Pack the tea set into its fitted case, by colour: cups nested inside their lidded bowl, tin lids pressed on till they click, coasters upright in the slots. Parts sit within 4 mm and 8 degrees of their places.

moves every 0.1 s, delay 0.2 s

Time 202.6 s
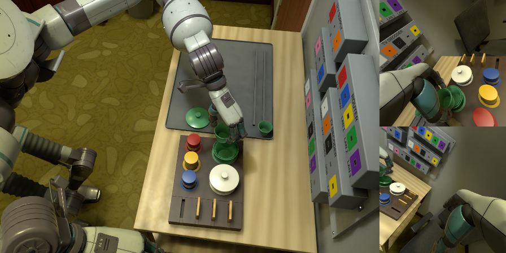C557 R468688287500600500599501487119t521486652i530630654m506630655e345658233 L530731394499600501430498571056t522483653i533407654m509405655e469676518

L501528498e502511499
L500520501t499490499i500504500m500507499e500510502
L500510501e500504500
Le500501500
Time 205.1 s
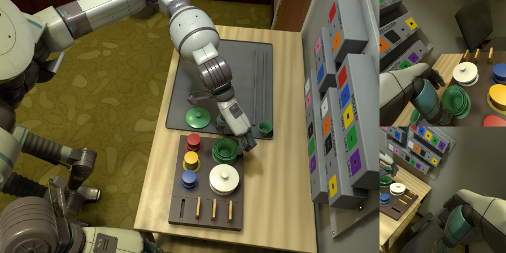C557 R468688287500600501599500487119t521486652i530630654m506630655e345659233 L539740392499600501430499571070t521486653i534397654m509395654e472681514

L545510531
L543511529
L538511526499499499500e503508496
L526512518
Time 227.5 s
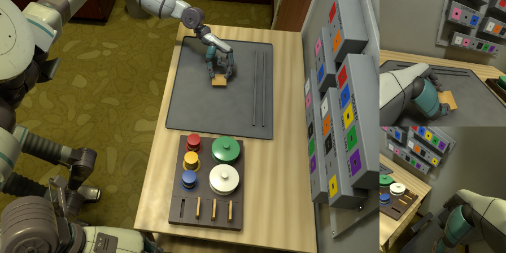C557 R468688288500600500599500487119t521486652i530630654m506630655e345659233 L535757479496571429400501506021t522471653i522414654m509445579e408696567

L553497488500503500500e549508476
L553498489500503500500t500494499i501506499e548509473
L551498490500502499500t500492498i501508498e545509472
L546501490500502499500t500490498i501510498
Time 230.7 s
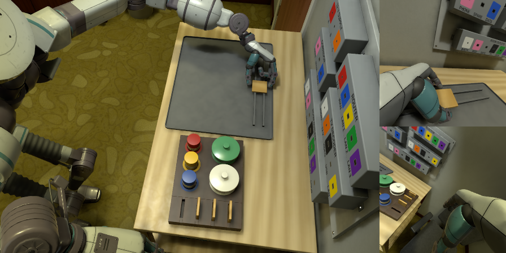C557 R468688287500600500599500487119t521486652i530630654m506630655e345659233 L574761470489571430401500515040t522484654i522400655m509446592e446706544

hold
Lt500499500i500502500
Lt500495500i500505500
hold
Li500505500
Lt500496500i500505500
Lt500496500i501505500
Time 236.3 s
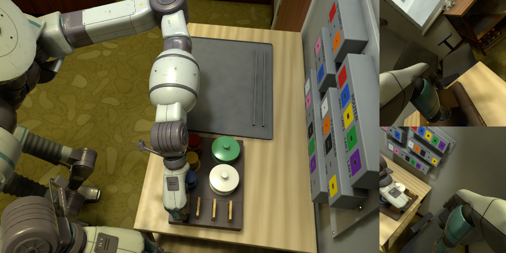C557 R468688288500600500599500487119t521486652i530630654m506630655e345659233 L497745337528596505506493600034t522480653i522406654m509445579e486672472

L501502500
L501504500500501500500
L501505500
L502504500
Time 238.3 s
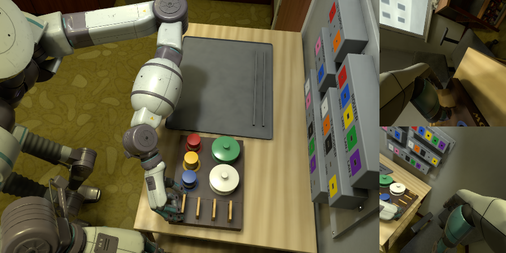C557 R468688287500600501599500487119t521486652i530630654m506630655e345658233 L495751337566575492512500599035t522481653i522406654m509445579e487683477

hold
hold
L499503501500500498500
L498506501500500496500
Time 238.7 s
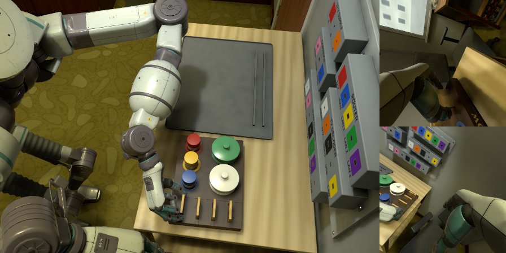C557 R468688287500600500599500487119t521486652i530630654m506630655e345658233 L494751337568572491512501599035t522481653i522406654m509445579e487685477

L498506500
L499504500
L499502500
hold
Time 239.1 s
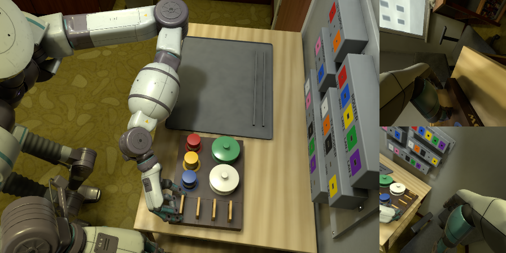C557 R468688288500600500599500487119t521486652i530630654m506630655e345658233 L494753338571570491512500599035t522481653i522406654m509445579e487688476

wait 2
Lt501490499i501510499
Lt501500500i500501500
Lt500501500i500499500
hold
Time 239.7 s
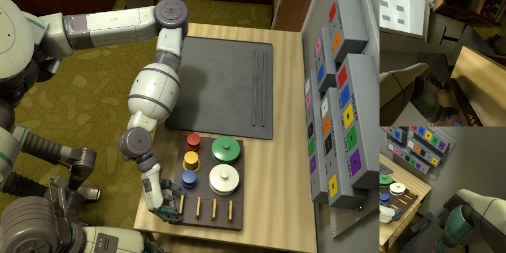C557 R468688287500600500599500487119t521486652i530630654m506630655e345658233 L494753338571570491512500599035t522481653i521406654m509445579e487688476

Lt500501500i500499500
hold
Lt500505500i500495500m500500501
Lt500507500i500490500m500501506
Lt500507500m500502509
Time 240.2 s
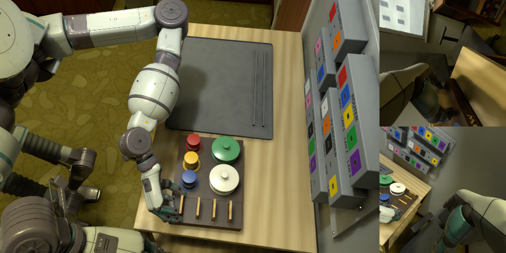C557 R468688287500600500599500487119t521486652i530630654m506630655e345658233 L493753338571570491512500599039t522483653i521404655m509445579e487688476

Lt500504500m500501509
Lt500501500i500499500m500500507
Lm500499505
L500496500e501493500
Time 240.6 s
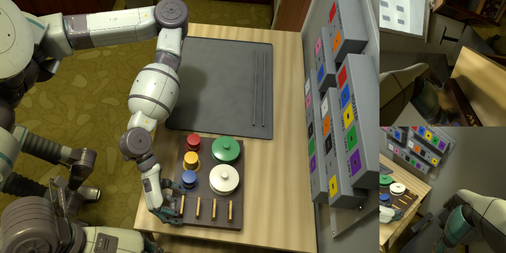C557 R468688287500600500599500487119t521486652i530630654m506630655e345658233 L493753338571570491512500599049t522490653i521394655m509447588e487688476

L500489500
L498480500m500500501
L495468501
L488463502e497470501
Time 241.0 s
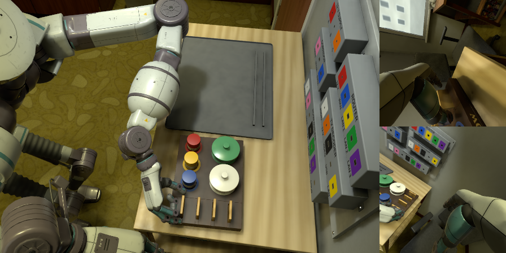C557 R468688287500600501599500487119t521486652i530630654m506630655e345659233 L493750338571570491512500599049t521490653i521394655m509446592e487686476

L482458502e496465500
L480459502e496469500
Re500500500 L481463502e495472499
L485470502e495475499
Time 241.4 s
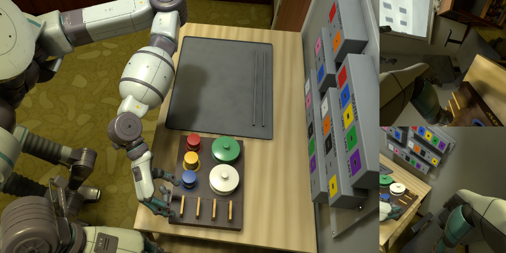C557 R468688288500600500599500487119t521486652i530630654m506630655e345659233 L487733338571570491513501599049t521490653i521394655m509446593e486674477

L489477501
L493490501
hold
hold
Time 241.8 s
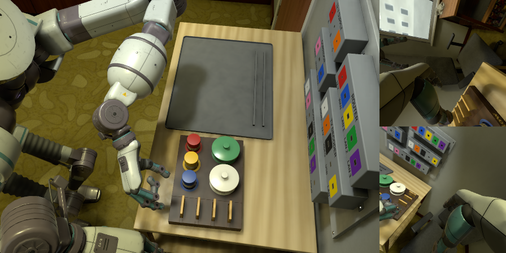C557 R468688288500600500599500487119t521486652i530630654m506630655e345659233 L481721339571570491512500599049t522490653i521394655m509446593e484664477

hold
hold
hold
hold
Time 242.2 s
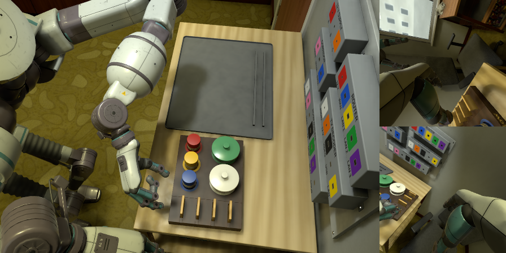C557 R468688287500600500599500487119t521486652i530630654m506630655e345659233 L481721339571570491512500599049t522490653i521394655m509446593e484663476

hold
hold
hold
hold
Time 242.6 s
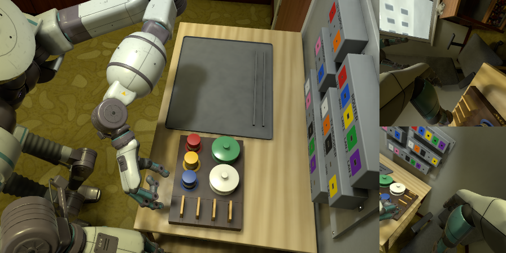C557 R468688287500600500599500487119t521486652i530630654m506630655e345659233 L481721339571570491512500599049t522490653i521394655m509446593e484663476

hold
hold
hold
hold
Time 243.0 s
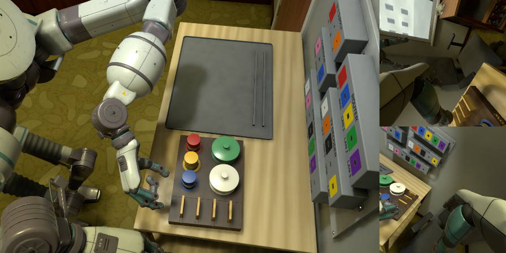C557 R468688287500600500599500487119t521486652i530630654m506630655e345659233 L481721339571570491512500599049t522490653i521394655m509446593e484663476

done
